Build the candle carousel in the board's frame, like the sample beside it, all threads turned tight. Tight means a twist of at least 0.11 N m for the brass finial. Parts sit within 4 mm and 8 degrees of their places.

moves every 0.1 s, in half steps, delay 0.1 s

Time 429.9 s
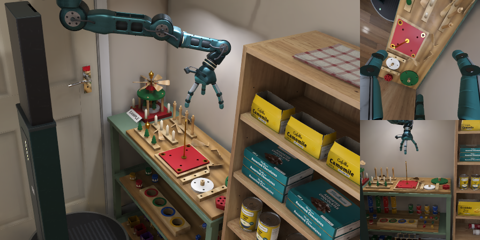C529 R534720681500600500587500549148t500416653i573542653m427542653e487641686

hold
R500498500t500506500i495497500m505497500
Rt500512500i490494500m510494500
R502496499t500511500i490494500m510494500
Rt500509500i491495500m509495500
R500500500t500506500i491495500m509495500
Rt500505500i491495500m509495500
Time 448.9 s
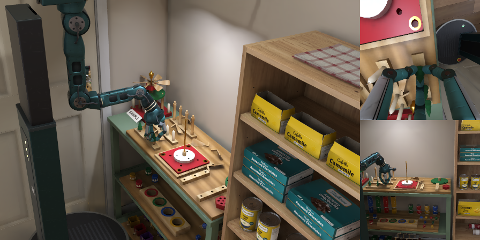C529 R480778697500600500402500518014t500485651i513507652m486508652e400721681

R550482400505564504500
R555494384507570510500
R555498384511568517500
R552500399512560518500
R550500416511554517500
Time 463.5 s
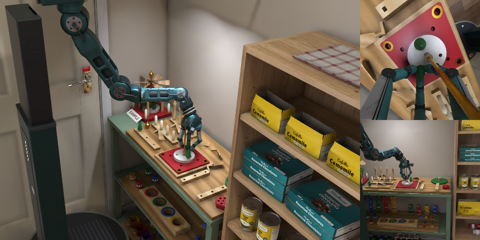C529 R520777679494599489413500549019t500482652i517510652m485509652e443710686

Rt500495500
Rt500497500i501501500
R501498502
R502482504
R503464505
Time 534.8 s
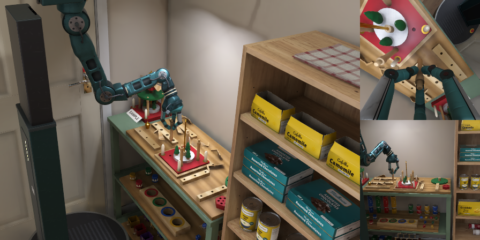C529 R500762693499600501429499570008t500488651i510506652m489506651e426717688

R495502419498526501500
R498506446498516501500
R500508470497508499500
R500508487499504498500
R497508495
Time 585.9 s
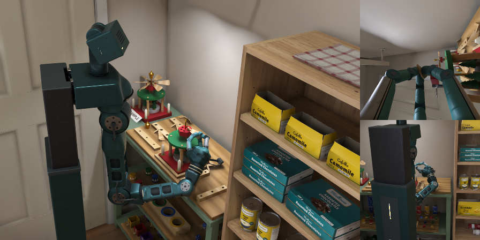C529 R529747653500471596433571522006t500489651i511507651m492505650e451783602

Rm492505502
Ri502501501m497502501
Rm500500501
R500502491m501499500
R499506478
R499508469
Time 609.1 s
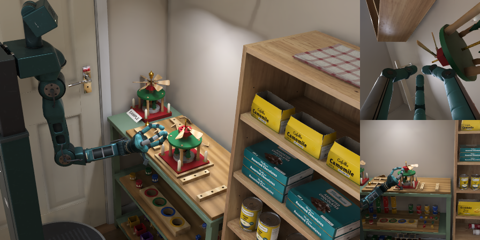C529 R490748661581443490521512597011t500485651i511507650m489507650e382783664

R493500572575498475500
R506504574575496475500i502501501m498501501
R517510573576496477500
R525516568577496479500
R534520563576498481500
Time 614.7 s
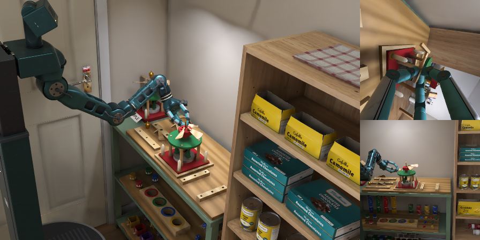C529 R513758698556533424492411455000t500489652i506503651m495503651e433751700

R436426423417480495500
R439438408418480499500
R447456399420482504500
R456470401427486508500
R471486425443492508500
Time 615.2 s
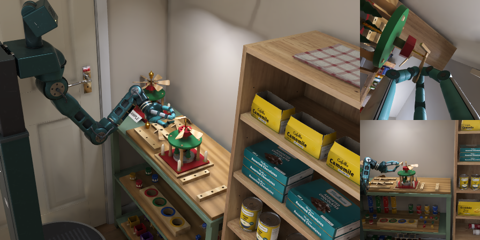C529 R498741677571479432492403522000t500489652i506503651m495503651e414770689

R484496454463496507500
R495504478480500504500
R502508492489500501500
R503508496
hold
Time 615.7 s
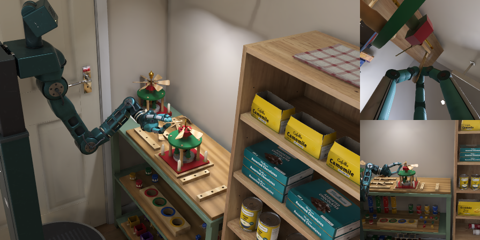C529 R496740668574466442495411545000t500489652i506503651m495503651e404777679

hold
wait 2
R500504500499500498500
R500510500497498499500
R500516500
R500520500
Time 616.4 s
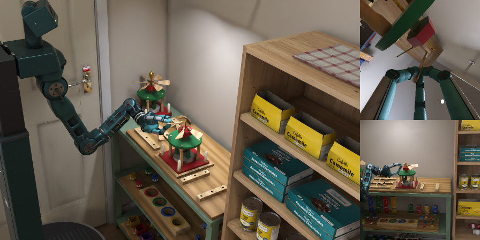C529 R496741668574465442494411546000t500489652i506503651m495503651e403778679

R500522500
R500522500
R500516500
hold
hold
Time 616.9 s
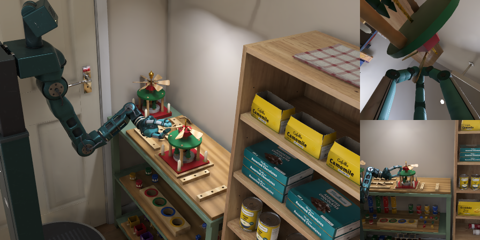C529 R496746668574465443494412546000t500489652i506503651m495503651e401778677

hold
R502500487500484500500
R503502476500468500500
R504502466500456500500
R510500463500448500500
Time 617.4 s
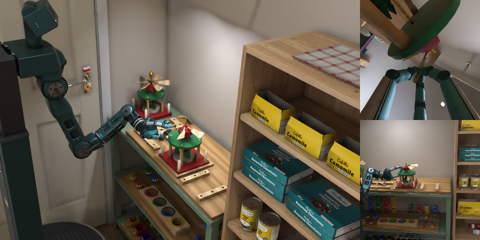C529 R496746666580465451489412545000t500489652i506503651m495503651e397780673

R514500463500446500500
R515502465500446500500
R518502470500450500500
R518500474500454500500
R522500477500456500500
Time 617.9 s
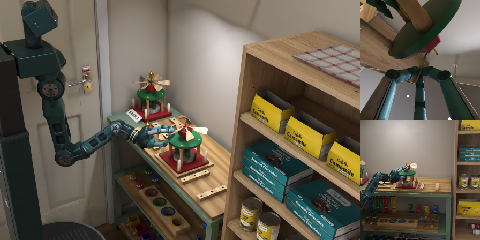C529 R500747658593465492470411535000t500489652i506503651m495503651e384783663

R523500479500456500500
R527500479500452500500
R530500479498450501500
R533500482498446501500
R535500485500444500500
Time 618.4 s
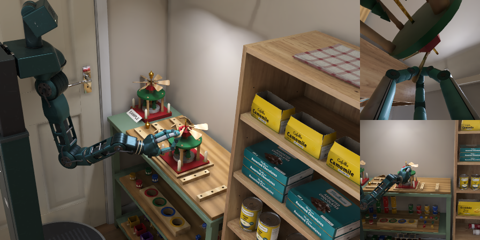C529 R507747652589465530458411520000t500489652i506503651m495503651e393782657

R537500489500442500500
R539500492500444500500
R541500496499444498500
R541500500497444499500
R538500502498450501500
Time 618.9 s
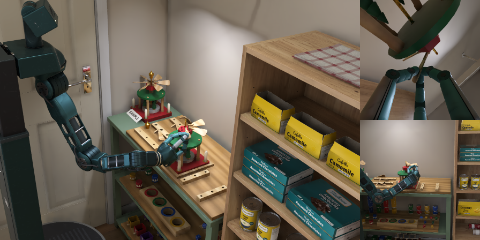C529 R516747651563464569453412497000t500489652i506503651m495503651e416771641

R532500505499456503500
R526502506499464503500
R519500506498472501500
R512502505500484500500
R504502503
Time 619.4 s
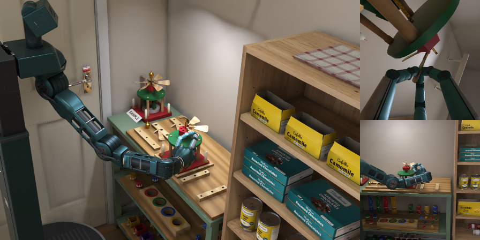C529 R523746652533464587457412480000t500489652i506503651m495503651e438748630

hold
hold
hold
hold
R501502502
R501502502
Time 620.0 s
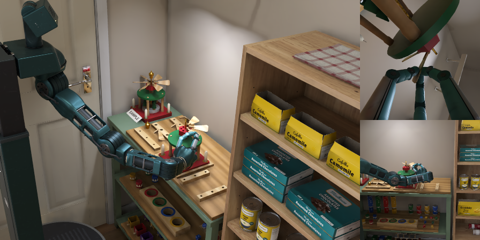C529 R523746653531464588458412479000t500489652i506503651m495503651e440745629

hold
hold
Rt500517490i480489485m520489485
Rt500506497i493496496m507496496
Rt500499500i501500500m499500500
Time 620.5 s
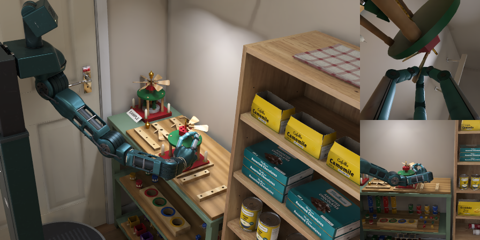C529 R523746653531464588458412479000t500489652i506503651m495503651e440745629

R500500500t500499500
Rt500499500i501501500m499501500
Rt500499499i501501499m498501499
Rt500495500i506503500m494503500
Rt500492499i510506500m492505500
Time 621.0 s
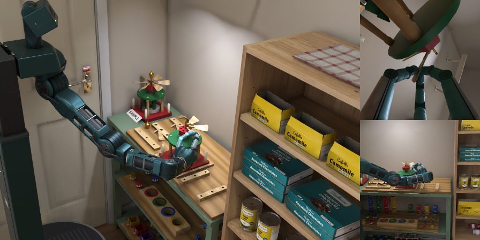C529 R523747653531464588458412479005t500486652i508505651m492505651e440745629

Rt500493500i509505501m492504501
Rt500498500i505503501
R499500498t500501501
R494504485
R489508472m499501500
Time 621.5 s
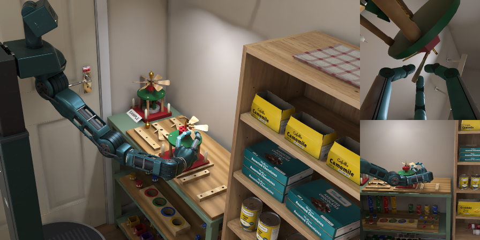C529 R523747652531464588458412479023t500480652i517510652m484509652e440745629

R488510470
R488510474
R490508481498498501500
R488506486496498500500
R484502495492496498500
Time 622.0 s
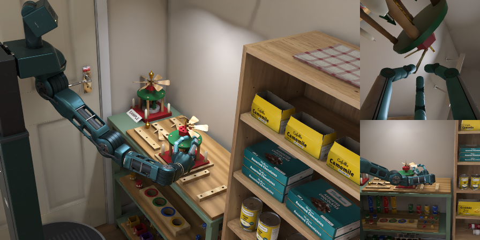C529 R520749646530465589458412479023t500480653i517510652m483510652e440743625

R474498507485492494500t500498500i501501500m498501500
R461490524476486490500
R448486538468482488500
R438484554457480484500
R433484566451480481500
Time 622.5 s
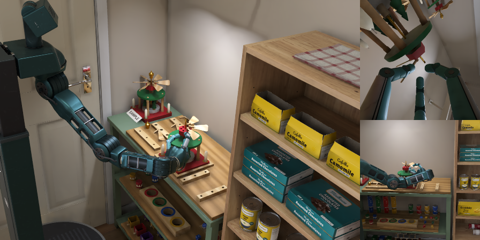C529 R510748651519482597453412493026t500478653i518511652m481511652e436749627

R436484580448484476500
R441488593444488471500
R453498607441496466500
R466510618439506463500
R480524627441512462500
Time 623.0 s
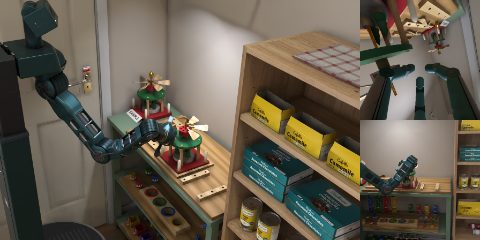C529 R495748674512529595433432529027t500478653i518511652m481511652e430761640

R494536628442514465500
R505548622445514473500
R511558617444514480500
R513566611443512488500
R514572610443510492500
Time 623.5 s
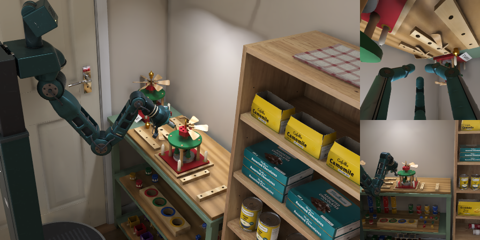C529 R495761705534566567426475562027t500478653i518511652m481511652e423770668

R520574608445510496500
R523576606446510497500
R523568588453508498500
R524552565465504498500
R518530533481502499500
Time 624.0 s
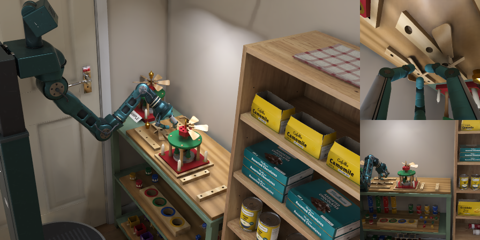C529 R500780730540587529430509571027t500478653i518511652m481511652e419766692

R508512511
R502502499500502500500
hold
hold
R514508504
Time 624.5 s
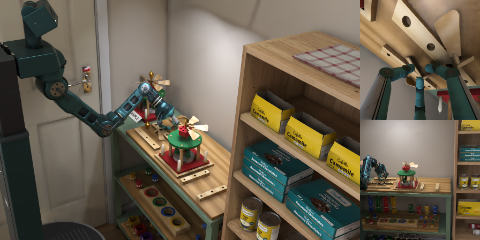C529 R502782733540589523431513571027t500478653i518511652m481511652e420764696

R530518509499500503500
R536520512
R531518511
R519510506
hold
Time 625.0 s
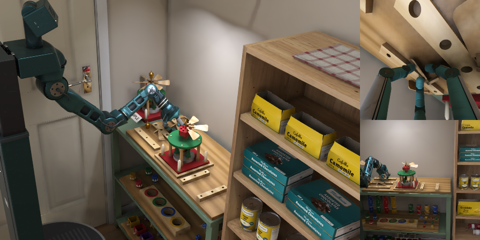C529 R509787735539589523430512571027t500478653i518511652m481511652e424760697

hold
Rt500501500
Rt500505500i497498500m503498500
hold
Rt500505500i496498500m504498500
Rt500505500i496498500m504498500
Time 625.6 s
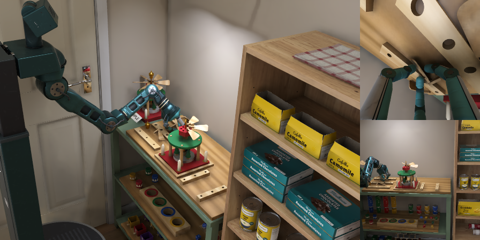C529 R509787735539589523430512571021t500482653i517510652m483510652e424760697

Rt500505500i496498500m504498500
Rt500505500i496498500m504498500
Rt500506499i498499500m504498500
Rt500506499i501500500m504498500
Rt500506499m504498500
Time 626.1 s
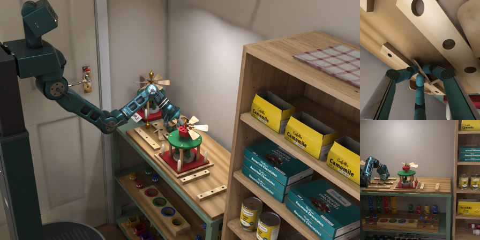C529 R509786735539589523430512571010t500488653i513508653m488507652e424760697

Rt500506499m504498500
Rm504498500
Rt500504499m504497500
Rt500503498i496497498m503498498
Rt500512493i484491491m514492490
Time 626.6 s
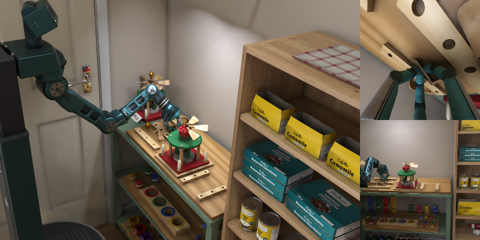C529 R509786735539589523430512571006t500492653i515509653m492504653e424760697

Rt500520487i475485483m523487481
Rt500524484i472484479m526485477
Rt500523485m525485479
Ri475486481
hold
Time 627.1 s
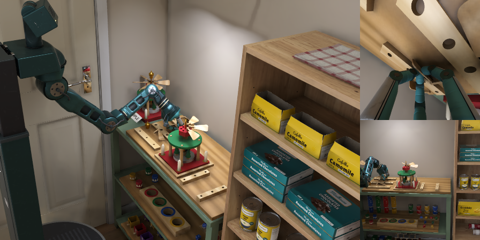C529 R509786735539589523430512571000t500494652i510506651m495503651e424760697

hold
R488476495
R470452487
R436452471499500498500t500521487i479488484m522487482
R406472453t500522486i477487483m524486481
R390482444t500523485i476486482m525486479
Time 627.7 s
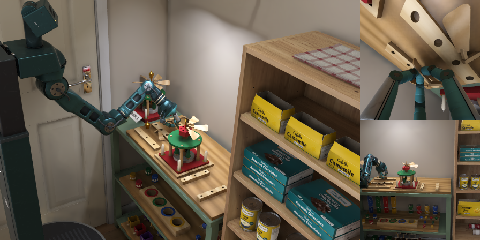C529 R502779732539589523430513571000t500494652i509505650m495503651e422763696

R392484443501500502500
R412488450
R437490464499500503500
R466494480
hold
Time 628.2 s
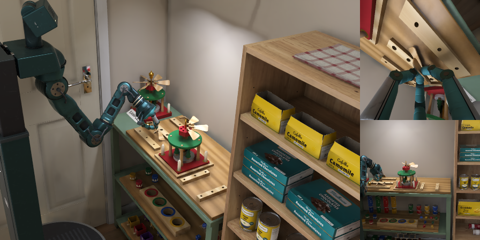C529 R478776719539589523430513571000t500494652i509505650m495503651e408773688

Rt500518490i482490488m519489486
Rt500516490i483490489m518490487
hold
R500500500
Ri483490489
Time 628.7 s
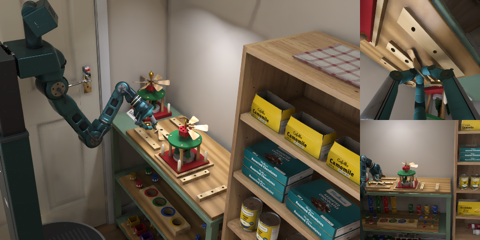C529 R477775718539589523430512571000t500494652i510506651m495503651e407774688

hold
hold
R500498500 B497500496
B488500482
R499498498 B475501463
B464502446
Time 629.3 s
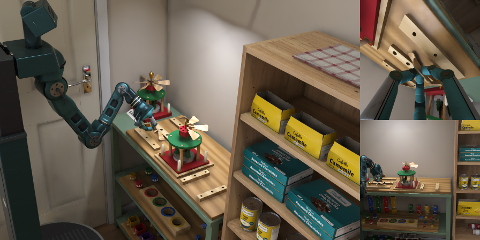C529 R477776713539590521432512573000t500494652i510506651m495503651e407774686

R495496491 B459502438
B458502438
B463502445
B472501458
R502500504 B485501478
